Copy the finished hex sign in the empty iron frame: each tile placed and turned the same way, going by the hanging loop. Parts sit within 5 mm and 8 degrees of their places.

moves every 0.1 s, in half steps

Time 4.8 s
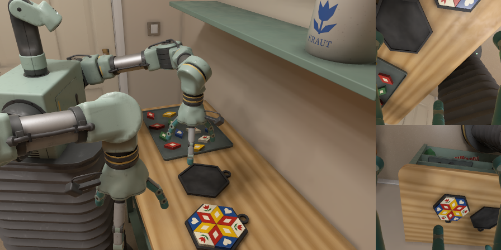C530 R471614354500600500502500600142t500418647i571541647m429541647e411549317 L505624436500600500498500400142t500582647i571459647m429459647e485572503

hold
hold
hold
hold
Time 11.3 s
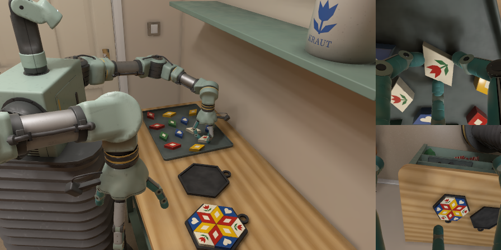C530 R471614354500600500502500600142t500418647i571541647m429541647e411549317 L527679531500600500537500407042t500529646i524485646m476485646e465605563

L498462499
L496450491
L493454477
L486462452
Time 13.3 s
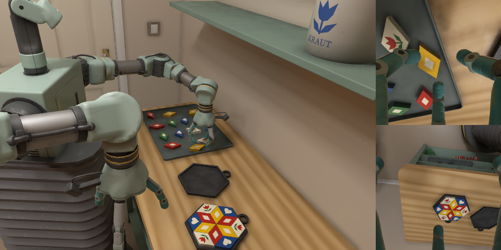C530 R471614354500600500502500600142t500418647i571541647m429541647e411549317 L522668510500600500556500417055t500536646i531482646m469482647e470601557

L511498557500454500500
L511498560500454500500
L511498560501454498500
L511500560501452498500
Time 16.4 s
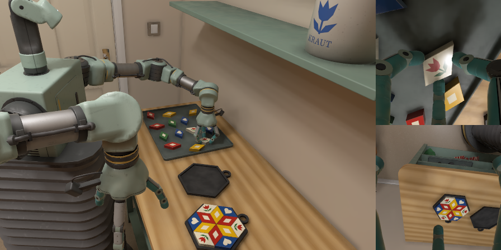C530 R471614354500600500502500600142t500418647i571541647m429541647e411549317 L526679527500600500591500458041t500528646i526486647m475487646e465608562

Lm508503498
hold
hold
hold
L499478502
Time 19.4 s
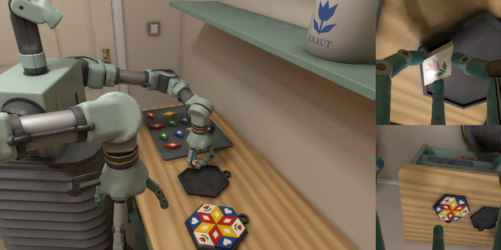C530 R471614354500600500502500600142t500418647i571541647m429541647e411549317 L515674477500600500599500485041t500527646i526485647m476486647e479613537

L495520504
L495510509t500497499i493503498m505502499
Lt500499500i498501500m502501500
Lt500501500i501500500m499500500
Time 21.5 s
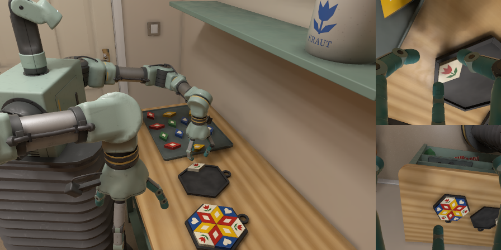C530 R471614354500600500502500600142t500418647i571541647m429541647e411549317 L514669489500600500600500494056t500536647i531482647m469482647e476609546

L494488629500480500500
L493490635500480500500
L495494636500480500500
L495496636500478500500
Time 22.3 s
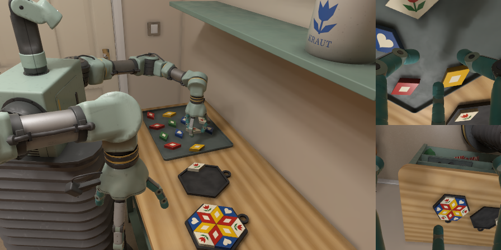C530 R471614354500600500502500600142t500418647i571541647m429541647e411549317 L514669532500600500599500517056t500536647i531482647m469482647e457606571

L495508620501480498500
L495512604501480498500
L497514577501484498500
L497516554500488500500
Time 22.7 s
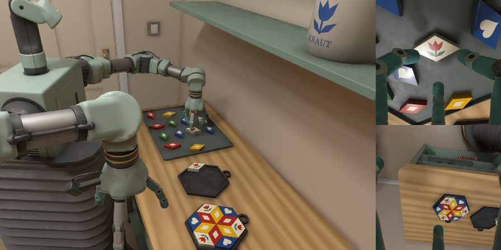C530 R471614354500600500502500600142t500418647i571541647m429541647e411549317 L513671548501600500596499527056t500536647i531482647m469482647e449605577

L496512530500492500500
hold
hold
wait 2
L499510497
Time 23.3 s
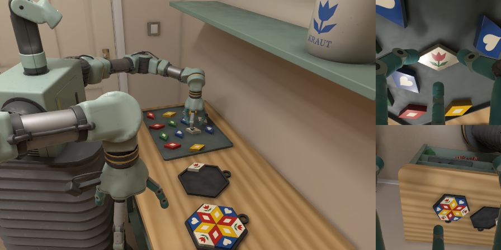C530 R471614354500600500502500600142t500418647i571541647m429541647e411549317 L513672551501600500595500530056t500536647i531482647m469482647e448606578

L499524497
L499534497
L498534499
L498524499
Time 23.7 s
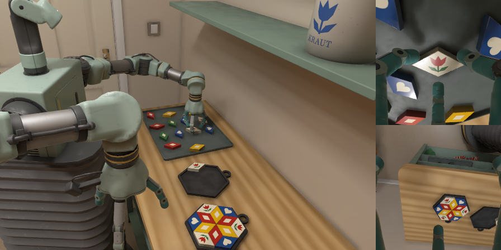C530 R471614354500600500502500600142t500418647i571541647m429541647e411549317 L513677550500600500595500530056t500536647i531482647m469482647e448608577

hold
hold
Lt500496500i497502500m504502500
Lt500488500i490506500m510506500
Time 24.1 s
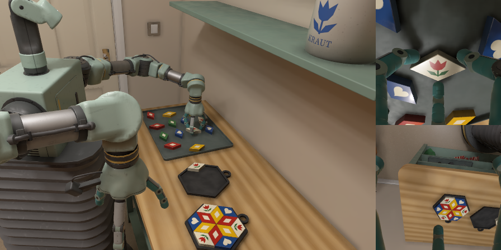C530 R471614354500600500502500600142t500418647i571541647m429541647e411549317 L513679550501600500595500530055t500535647i531482647m469482647e448609577

Lt500488500i490506500m510506500
Lt500498499i497502499m503502499
Lt500496498i493504497m507504497
hold
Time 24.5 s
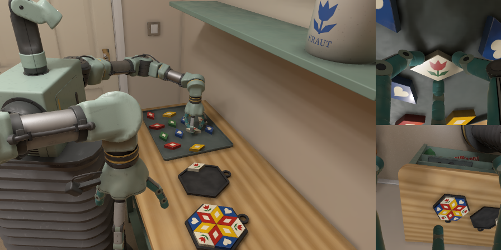C530 R471614354500600500502500600142t500418647i571541647m429541647e411549317 L513679550501600500595500530042t500529646i525486646m474485647e448609577

Lt500494498i492504497m508505497
hold
Li493503498
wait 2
L498478499
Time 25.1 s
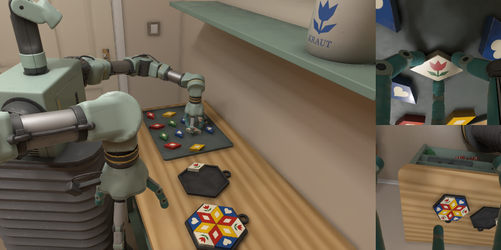C530 R471614354500600500502500600142t500418647i571541647m429541647e411549317 L513679550501600500595500530042t500528646i525486646m474486646e448609577

L499462497500502500500
L500452488500508500500
L503456474500516500500
L510462450500530500500
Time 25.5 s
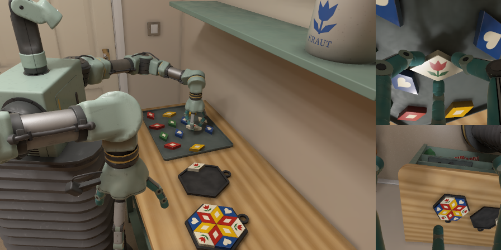C530 R471614354500600500502500600142t500418647i571541647m429541647e411549317 L514673549500600500596500527042t500528646i525486646m474486646e449606577

L518470425500542500500
L526474397500554500500i492502498
L531480375500558500500
L535484361500562500500
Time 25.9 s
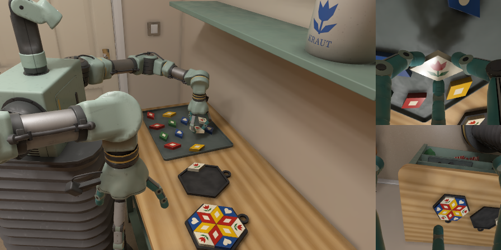C530 R471614354500600500502500600142t500418647i571541647m429541647e411549317 L517669535500600500600500501042t500528646i525486646m474486646e457605571

L536488354500562500500
L537492353501564498500
L537494353501564498500
L537496353501564498500
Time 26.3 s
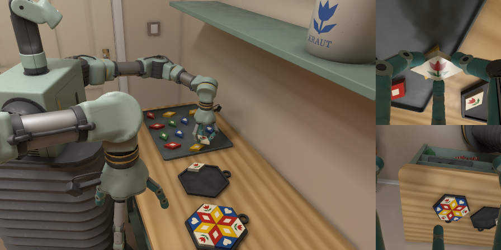C530 R471614354500600500502500600142t500418647i571541647m429541647e411549317 L524668512500600500594500467042t500528646i525485646m474486646e470604557

L537496353500564500500
L536498354500564500500
L536498354500562500500e559502368
L536500354498562499500
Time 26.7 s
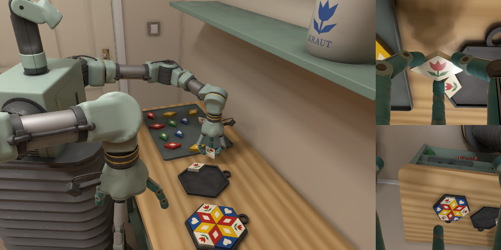C530 R471614354500600500502500600142t500418647i571541647m429541647e411549317 L530668488500600500577500436041t500528646i525485646m474486646e480603538

L535504356498562499500
L532508370498562499500
L528510389499558497500
L520514419499548497500
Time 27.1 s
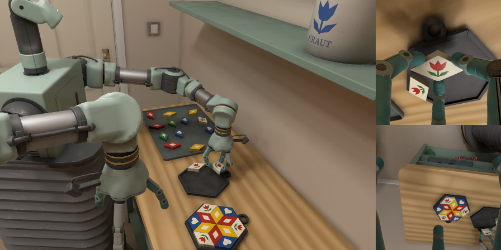C530 R471614354500600500502500600142t500418647i571541647m429541647e411548317 L536670466500600500551500414041t500528646i525485646m474486646e486603517

L512516444501534498500
L505512471500520500500
L501506487
hold
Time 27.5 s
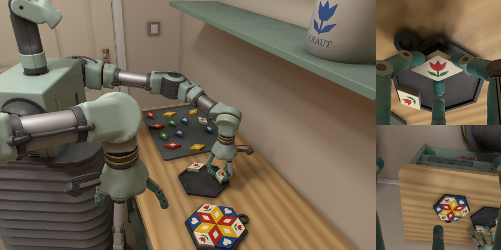C530 R471614354500600500502500600142t500418647i571541647m429541647e411548317 L538672459500600500537500407041t500528646i525485646m474486646e487604508

hold
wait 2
Lt500495499m509504497
hold
L497496505
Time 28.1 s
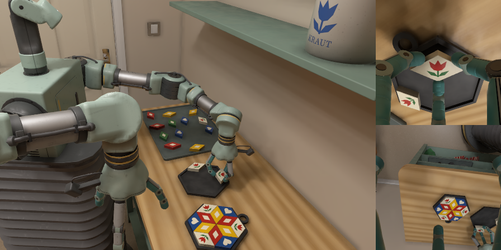C530 R471614354500600500502500600142t500418647i571541647m429541647e411548317 L538672459500600500537500407041t500528646i525485646m474485646e487604508

hold
hold
hold
hold
L496510500
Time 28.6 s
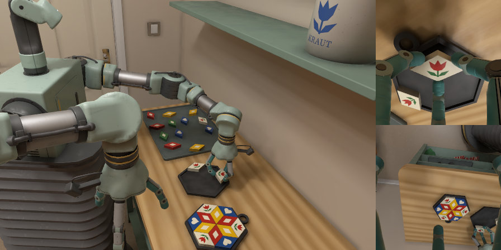C530 R471614354500600500502500600142t500418647i571541647m429541647e411548317 L538672459500600500537500407041t500528646i525485646m474485646e487604508

L497520498500502500500
L497528498
L500524500
L503516502
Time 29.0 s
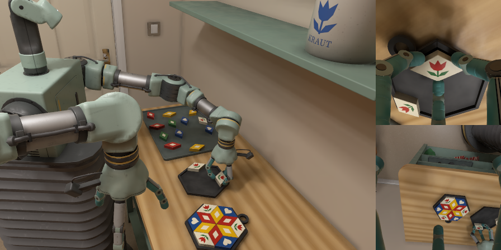C530 R471614354500600500502500600142t500418647i571541647m429541647e411548317 L538676458500600500536500407041t500528646i525485646m474485646e487606507

L503510502t500497499i495502498m507503498
L503504502t500499500i498501500m502501500
Lt500501500i501500500m499500500
Lt500502500i502499500m498499500
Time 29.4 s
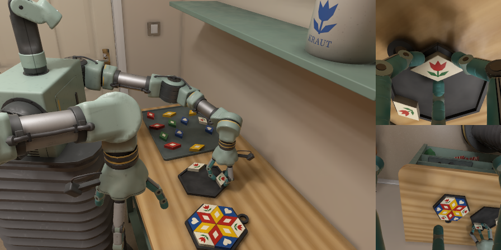C530 R471614354500600500502500600142t500418647i571541647m429541647e411548317 L539677459500600500536500407043t500529647i525485646m473485647e487607506

Lt500504500i503498500m498499499
Lt500505500i505497500m497498499
Lt500508500i507496500m496497499
Lt500505500i507496501m498498500
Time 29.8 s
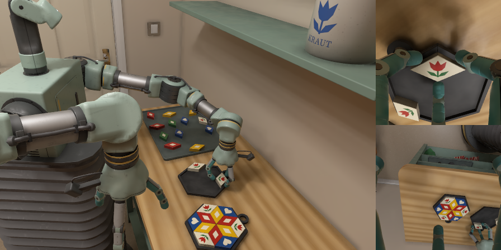C530 R471614354500600500502500600142t500418647i571541647m429541647e411548317 L539677458500600500536500407053t500535646i529483646m469482646e487607505

L496498502i507497501
Li503499500
Li499501500
hold
hold
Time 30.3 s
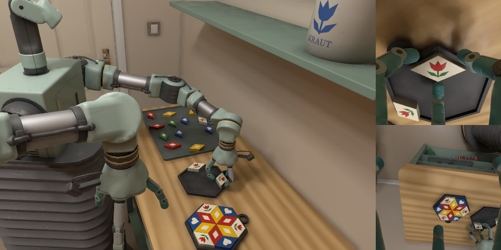C530 R471614354500600500502500600142t500418647i571541647m429541647e411548317 L539678458500600500536500407057t500536646i532482647m469482646e487607506

L497480501
L496464502
L493456512499496497500
L489460526500488500500
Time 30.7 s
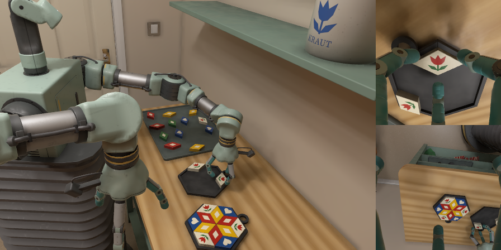C530 R471614354500600500502500600142t500418647i571541647m429541647e411548317 L538673459501600500537500407056t500536646i531482647m469482646e487605507

L482468550500478500500
L475472571500468500500
L467478596500460500500
L459482617500456500500
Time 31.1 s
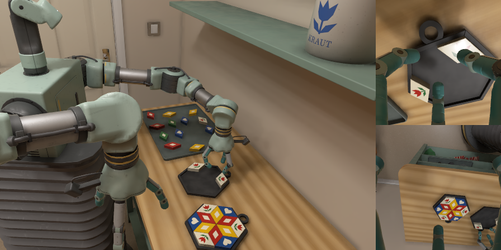C530 R471614354500600500502500600142t500418647i571541647m429541647e411548317 L535669470501600500552500415056t500536646i531482647m469482646e486602519

L457486630500454500500e466506626
L455490636500452500500
L455494636499452502500
L454496635499452502500
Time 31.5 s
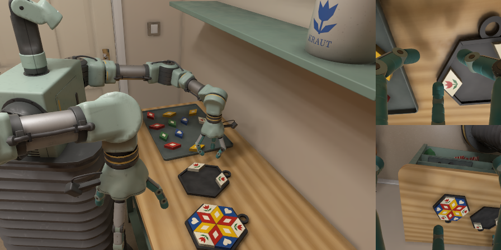C530 R471614354500600500502500600142t500418647i571541647m429541647e411549317 L528668491501600500573500431056t500536646i531482647m469482646e480603540

L454498635499454502500
L453498637500454500500
L454498638500454500500
L455498636500452500500
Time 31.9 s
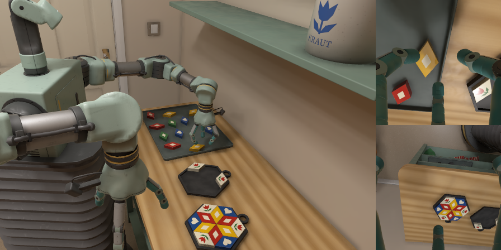C530 R471614354500600500502500600142t500418647i571541647m429541647e411549317 L522668513501600500588499452056t500536646i531482647m469482646e470603558

L454498635500452500500
L454498635500454500500
L454498635500454500500
L455498636499454502500
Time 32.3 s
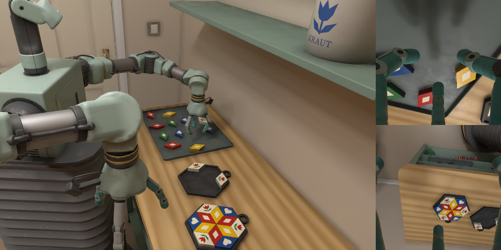C530 R471614354500600500502500600142t500418647i571541647m429541647e411549317 L515668534501600500597499476056t500536646i531482647m469482646e457603572

L456498634499452502500
L456500634500452500500
L455502633500454500500
L455506633500454500500
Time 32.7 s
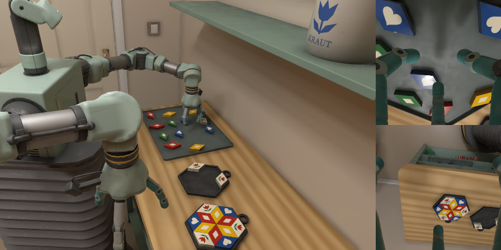C530 R471614354500600500502500600142t500418647i571541647m429541647e411549317 L508669556501600500600499502056t500536646i531482647m469482646e444602581

L458508619500454500500
L465512604502456501500
L473516577502466501500
L480516553500476500500
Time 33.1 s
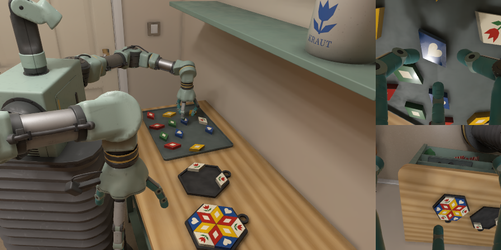C530 R471614355500600500502500600142t500418647i571541647m429541647e411549317 L503671572500600500597500525056t500536646i531482647m469482646e435602586

L488512528500486500500
hold
hold
L497498501
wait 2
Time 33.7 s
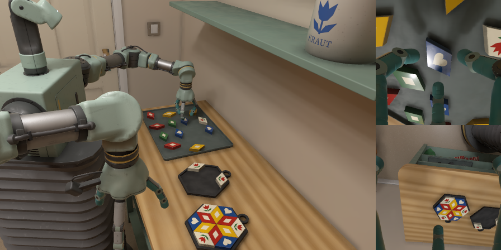C530 R471614354500600500502500600142t500418647i571541647m429541647e411549317 L502672575500600500596500529056t500536646i531482647m469482646e433602587

hold
hold
L499498497
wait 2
L499510495
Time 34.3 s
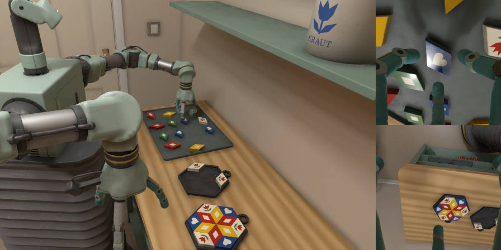C530 R471614354500600500502500600142t500418647i571541647m429541647e411549317 L502672575500600500596500529056t500536646i531482647m469482646e433602587

L500522493
L500532493
L499534495
L499524497
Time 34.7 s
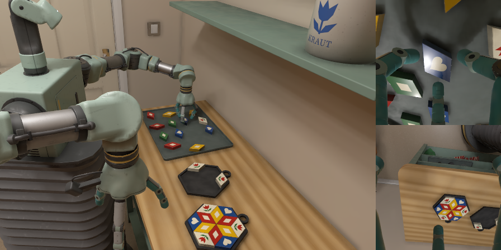C530 R471614354500600500502500600142t500418647i571541647m429541647e411549317 L502678574500600500596500529056t500536646i531482647m469482646e434604586

hold
hold
Lt500496500i496502500m503502500
Lt500488500i490506500m510506500
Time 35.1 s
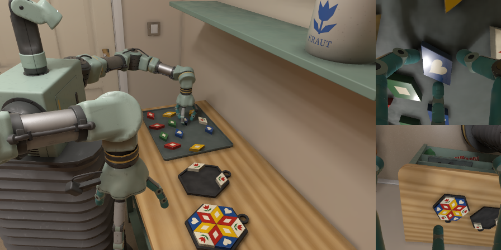C530 R471614354500600500502500600142t500418647i571541647m429541647e411549317 L503679574500600500596500529052t500534646i530483647m470483646e434605586

Li490506500
Lt500499500i497501500m502501500
Lt500497498i494503497m505503498
Lt500495498i493504497m506504497
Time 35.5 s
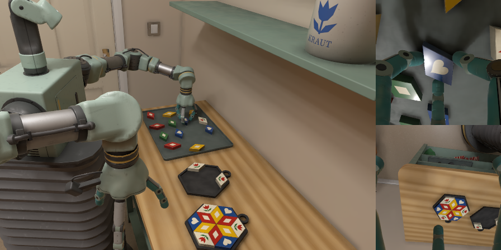C530 R471614354500600500502500600142t500418647i571541647m429541647e411549317 L502679574500600500596500529042t500530647i524485646m475485646e434605586

Lt500492498i493505498m507505498
Lt500493498i494505498
hold
Lm506505498
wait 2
L498478499
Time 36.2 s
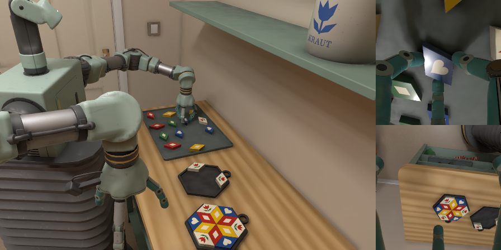C530 R471614354500600500502500600142t500418647i571541647m429541647e411549317 L503679574500600500596500529041t500529647i524485647m476485647e434605586

L498462496
L502452489501498498500
L505454475501494498500i495506497
L511462453500488500500
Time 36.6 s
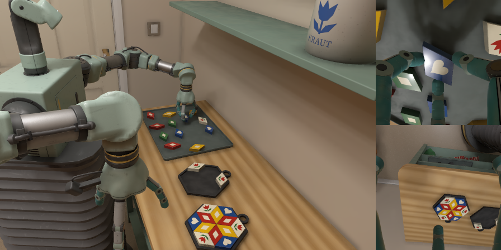C530 R471614355500600500502500600142t500418647i571541647m429541647e411549317 L503673572501600500595499530041t500529647i524486646m476485647e434603586

L519468428500484500500
L526476400500480500500
L534480379500478500500
L538484364500478500500i495505498m505506497
